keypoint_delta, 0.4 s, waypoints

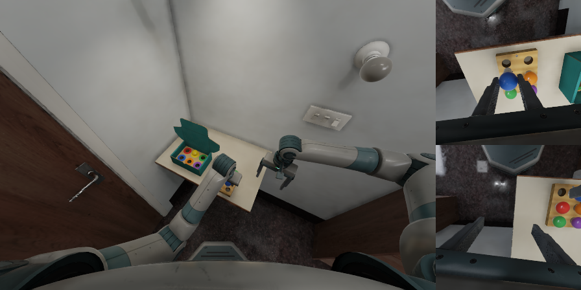R 253 659 321, 0 100 0, -83 0 55, 110. L 53 706 337, 12 97 21, -88 0 47, 41. Base. Head 0 50. Camera 826, 0 77 64, 100 0 0

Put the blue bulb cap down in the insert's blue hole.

R500500499500500502500500502 L431463549503499498495500502 B500500500
